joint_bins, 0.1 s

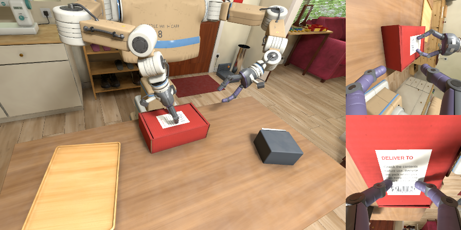R joints 92 23 -93 86 -67 10 -24, 440 -95 913, 2 38 -92, -100 3 -1, 39, tips 0 -27 146, 0 28 146. L joints 96 47 -114 95 -20 36 -115, 434 128 971, 1 -84 -54, 1 -54 84, 60, tips 0 39 146, 0 -38 146. Torso joints 493. Base. Camera 908 -340 1353, -68 36 -64, 39 92 9

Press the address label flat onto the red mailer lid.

128 132 128 129 128 129 125 82 128 128 128 128 128 128 128 128 128 128 128 128 128 122 128 128 128 128 128 128 128 128 128 128
